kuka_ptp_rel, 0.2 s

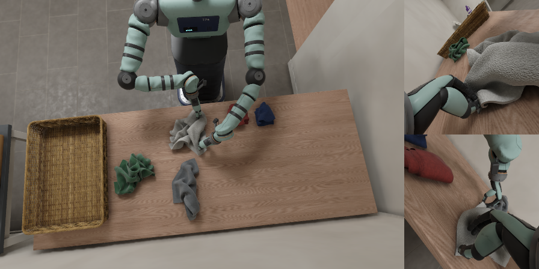R joints 76 39 -84 119 56 -97 124, 449 -27 19, 6 1 -100, 98 17 6, 33, tips 12 17 104, 18 62 105, 3 62 105. L joints 79 22 -66 47 110 -54 -21, 640 -1 13, 1 -3 -100, -44 90 -3, 0, tips 14 -35 102, 17 -49 104, 3 -47 104. Torso joints 212. Base. Camera 816 -5 1186, -20 0 -98, 5 100 -1

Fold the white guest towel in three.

R: PTP_REL {A1 -0.23, A2 -0.09, A3 -0.12, A4 -0.14, A5 -0.36, A6 0.13, A7 -0.02}
R: GRIP(32.9)
R: SET_middle({middle_x 1.0, middle_y 0.8, middle_z -0.1})
L: GRIP(0.0)
